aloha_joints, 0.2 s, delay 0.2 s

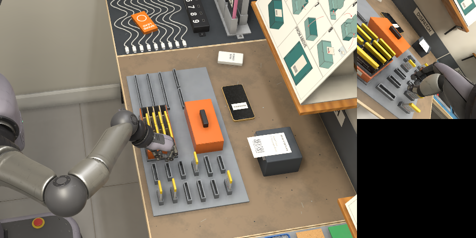R joints 122 53 58 122 64 63 -100, 497 -120 115, 2 1 -100, 100 -5 2, 11, tips 12 30 105, 18 56 107, 3 51 105, -9 32 49. Torso joints 697. Base. Camera 309 -1100 1433, 15 64 -76, 98 -20 3
[2.129, 0.917, 1.006, 2.129, 1.121, 1.096, -1.753, 0.14, 0.012, 0.030, 0.105, 0.018, 0.056, 0.107, 0.003, 0.051, 0.105, -0.009, 0.032, 0.049, 0.697, 0.000, 0.000, 0.000]

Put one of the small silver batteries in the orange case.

[2.161, 1.173, 0.916, 2.186, 1.090, 1.031, -1.980, 0.14, 0.012, 0.030, 0.105, 0.018, 0.058, 0.107, 0.003, 0.051, 0.106, -0.009, 0.032, 0.049, 0.697, 0.000, 0.000, 0.000]
